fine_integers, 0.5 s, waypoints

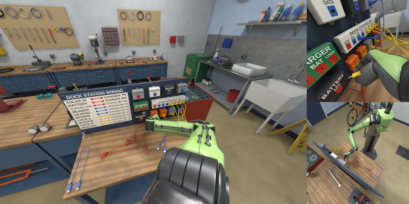R 423 -581 155, 71 -26 -66, -40 -91 -7, 0, tips 11 37 123, 22 57 125, 7 45 63, -10 43 56. Base. Head -60 36. Camera 94 -76 750, 41 -70 -58, -86 -50 0
42267,-58146,15452,26989,-6155,12456,0,1124,3708,12306,2233,5748,12497,678,4524,6288,-989,4296,5579,0,0,0,-10439,6200

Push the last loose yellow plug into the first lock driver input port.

39650,-64499,9661,25089,-11064,11691,0,2124,6548,10977,2172,3047,11086,671,4451,6263,-988,4303,5582,-5,0,-4,-10434,6199
